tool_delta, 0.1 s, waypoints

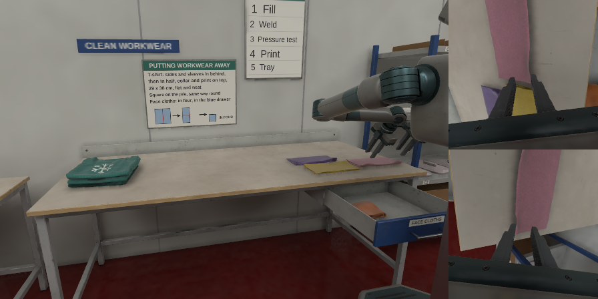R 976 395 1473, -10 85 52, -13 -52 84, 32. L 785 395 1432, -12 85 51, 23 52 -82, 32. Base. Camera 1285, 0 24 97, 100 2 0

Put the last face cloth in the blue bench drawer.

R506508494509497516504 L492493493491496483504 B500500500
